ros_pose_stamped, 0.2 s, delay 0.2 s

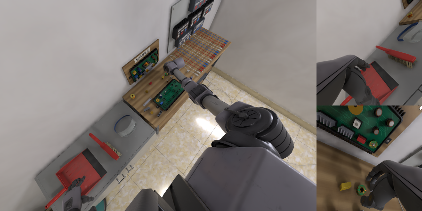R 563 -581 864, 0 0 -100, 94 -34 0, 42, tips 15 18 124, 23 75 125, 5 76 125, -11 40 66, -27 38 60. L 345 373 974, 6 7 -100, -98 17 -5, 96, tips 15 12 123, 26 -105 124, 5 -106 125, -16 -106 122, -40 -102 103. Base. Camera 197 -42 1666, 24 -27 -93, -75 -66 0
right_pose: {position: {x: 0.5633, y: -0.5809, z: 0.8643}, orientation: {x: -0.820, y: -0.573, z: -0.002, w: 0.001}}
right_gripper: {position: 0.0418}
right_thumb: {thumb_x: 0.0150, thumb_y: 0.0183, thumb_z: 0.1242}
right_index: {index_x: 0.0230, index_y: 0.0747, index_z: 0.1253}
right_middle: {middle_x: 0.0050, middle_y: 0.0755, middle_z: 0.1250}
right_ring: {ring_x: -0.0113, ring_y: 0.0399, ring_z: 0.0658}
right_little: {little_x: -0.0271, little_y: 0.0377, little_z: 0.0596}
left_pose: {position: {x: 0.3448, y: 0.3728, z: 0.9745}, orientation: {x: -0.645, y: 0.763, z: 0.008, w: 0.044}}
left_gripper: {position: 0.0960}
left_thumb: {thumb_x: 0.0150, thumb_y: 0.0120, thumb_z: 0.1231}
left_index: {index_x: 0.0259, index_y: -0.1054, index_z: 0.1244}
left_middle: {middle_x: 0.0050, middle_y: -0.1062, middle_z: 0.1253}
left_ring: {ring_x: -0.0161, ring_y: -0.1064, ring_z: 0.1217}
left_little: {little_x: -0.0397, little_y: -0.1020, little_z: 0.1032}
base: {forward: 0.0000, left: 0.0000, turn_left: 0.000}

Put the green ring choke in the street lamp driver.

right_pose: {position: {x: 0.5647, y: -0.5770, z: 0.8446}, orientation: {x: -0.820, y: -0.573, z: -0.001, w: 0.000}}
right_gripper: {position: 0.0336}
right_thumb: {thumb_x: 0.0150, thumb_y: 0.0218, thumb_z: 0.1242}
right_index: {index_x: 0.0230, index_y: 0.0697, index_z: 0.1253}
right_middle: {middle_x: 0.0050, middle_y: 0.0720, middle_z: 0.1249}
right_ring: {ring_x: -0.0114, ring_y: 0.0402, ring_z: 0.0655}
right_little: {little_x: -0.0272, little_y: 0.0378, little_z: 0.0591}
